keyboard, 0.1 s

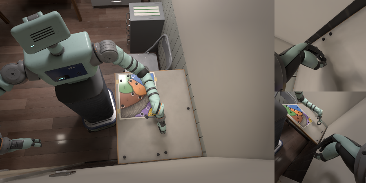R -437 778 40, 1 100 0, 100 -1 4, 15, tips 13 25 105, 18 53 105, 3 54 105. L 202 1078 153, 2 100 -2, -50 3 87, 12, tips 12 -28 104, 20 -53 105, 5 -52 105. Base. Camera 1137, 4 93 36, 100 -4 0

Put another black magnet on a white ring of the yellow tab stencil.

R> x1 L> a11 f1 w23 q3 x12
